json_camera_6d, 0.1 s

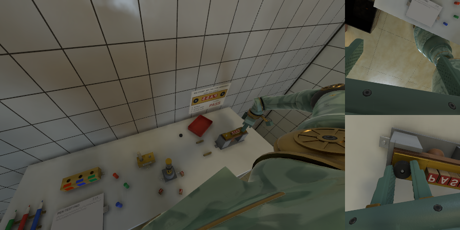R 466 87 749, 0 70 72, -68 53 -51, 24. L -550 67 -13, 0 71 71, 85 -37 37, 110. Base. Head -31 45. Camera 1488, 0 -70 -71
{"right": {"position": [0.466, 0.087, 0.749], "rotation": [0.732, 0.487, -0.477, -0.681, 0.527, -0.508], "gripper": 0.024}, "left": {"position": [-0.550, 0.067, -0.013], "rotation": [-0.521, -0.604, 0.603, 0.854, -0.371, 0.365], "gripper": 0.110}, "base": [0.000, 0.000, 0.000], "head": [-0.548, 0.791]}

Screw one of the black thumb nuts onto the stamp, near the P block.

{"right": {"position": [0.466, 0.086, 0.749], "rotation": [0.293, 0.688, -0.664, -0.956, 0.205, -0.210], "gripper": 0.000}, "left": {"position": [-0.550, 0.066, -0.012], "rotation": [-0.521, -0.604, 0.603, 0.854, -0.371, 0.366], "gripper": 0.110}, "base": [0.000, 0.000, 0.000], "head": [-0.547, 0.791]}
